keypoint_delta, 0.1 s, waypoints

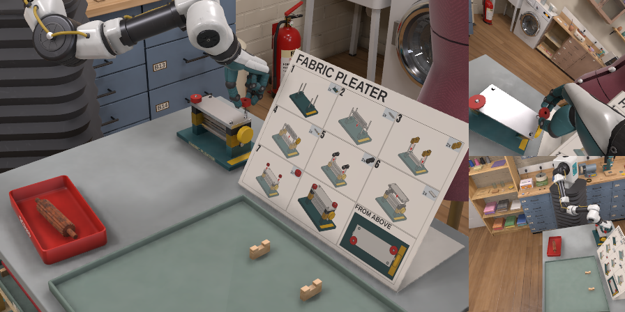R 19 648 1289, 0 100 0, 78 0 62, 18, tips 15 31 124, 24 65 125, 6 65 125, -10 43 56, -22 42 51. Base. Camera 786, 0 52 85, 100 0 0

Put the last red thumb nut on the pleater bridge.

R500511498512500511488500492t499509497i499496499m500496498r500500500l501500500 B500500500
